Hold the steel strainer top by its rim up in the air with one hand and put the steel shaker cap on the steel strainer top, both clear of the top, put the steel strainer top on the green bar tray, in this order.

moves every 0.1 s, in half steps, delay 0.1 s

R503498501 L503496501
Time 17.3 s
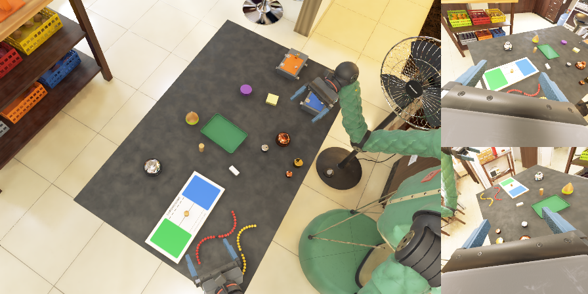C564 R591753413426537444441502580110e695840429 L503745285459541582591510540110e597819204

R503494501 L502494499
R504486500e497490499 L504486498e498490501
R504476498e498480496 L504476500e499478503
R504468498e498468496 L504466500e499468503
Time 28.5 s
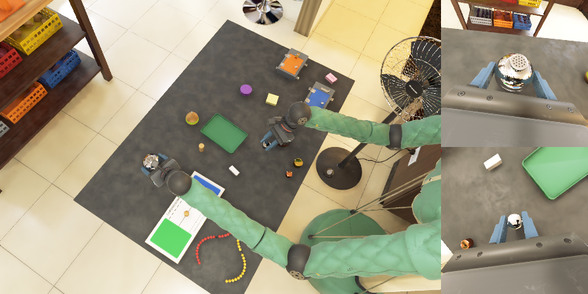C564 R562795398452585476455500589031e707794411 L448793375441554560572500570077e588783278

R490408498500498500500e446478517 L594450512501526502500
R481410495500496500500e435474517 L607466515500528500500
R462418492500492500500e421468514 L611478515500530500500
R445434489500486500500e414460513 L608482514502530499500
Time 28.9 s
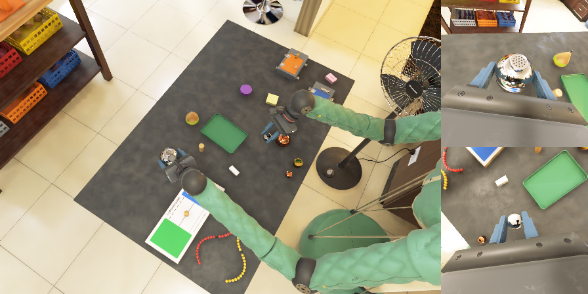C564 R557776397453585475452500588031e695789414 L470785378454554570584501554077e593786265

R433450485500484500500e411456510 L611486515502532499500
R423462483500482500500e409452507 L616486516500532500500
R420472482500482500500e409452502 L614484512500532500500
R420474482499482503500e413450500 L612482513502532499500
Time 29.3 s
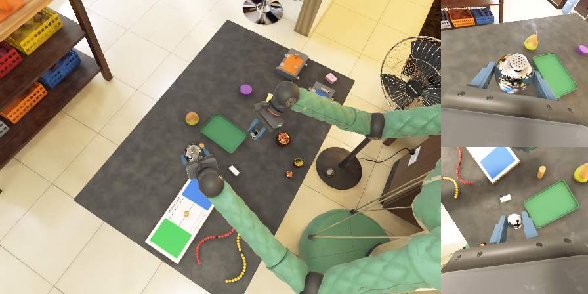C564 R540768393458585469441500580031e676779416 L494782381471554579594501534077e599787255

R427476483499482503500e422450496 L608484512502530499500
R440480487501486502500e433454496 L596486511500526500500
R459486491501490502500e451466497 L571488509500518500500
R476490495500494500500 L546494506499512498500
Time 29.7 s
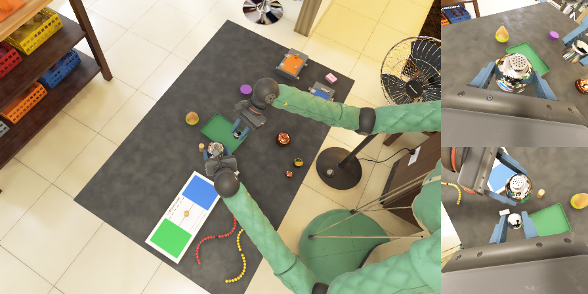C564 R527765390461585464432500573031e663770415 L513780383486554583599501517077e602787248

R491492499 L523494503
R498496501 L509496501500502500500
hold
hold
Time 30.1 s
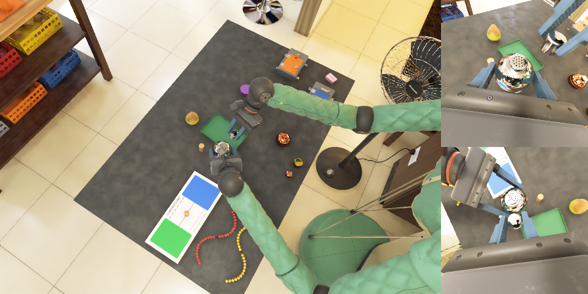C564 R525765390462585464431500573031e662769415 L516780383488554583599500514077e602787247

R504496498
hold
hold
R503496501
hold
hold
hold
hold
hold
R504496500
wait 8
R495496493
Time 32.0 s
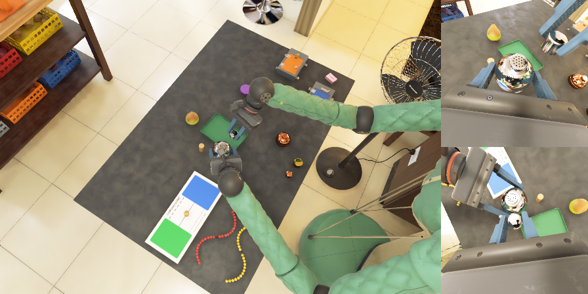C564 R525764390461585464431500573031e662769415 L516780383488554583599500514077e602787247

R484498483
R472498471
R464498463501498502500e464472492
R467500464e466466506
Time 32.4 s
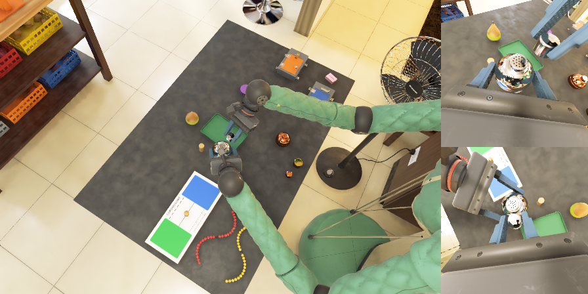C564 R520765385462585464431500572031e657766413 L516780383488554583599500514077e602787247

R473504472e471472504
R486508487
R498510494
R504510498
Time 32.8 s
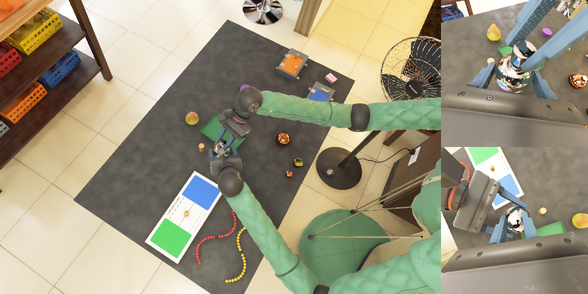C564 R514767381461585464431499572031e654763414 L516780383488554583599500514077e602787247

R504508498
hold
hold
hold
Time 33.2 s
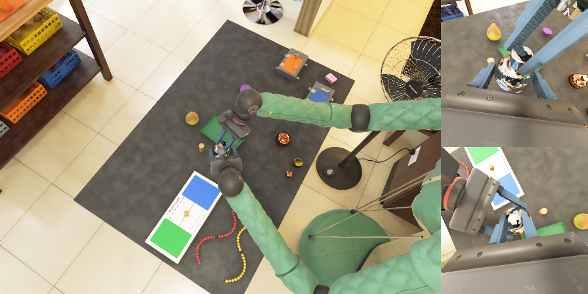C564 R514768380461585464431499572031e655764414 L516780383488555583599500514077e602787247

R504508500
R504514500
R504516500
R504518498
hold
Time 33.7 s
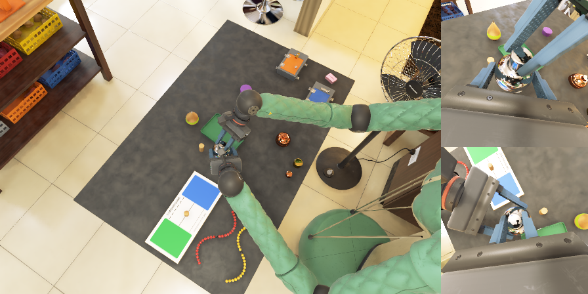C564 R515770380461584463431499572031e655764414 L516781383489555583599500514077e602787247

hold
R503508501
hold
hold
R504502498
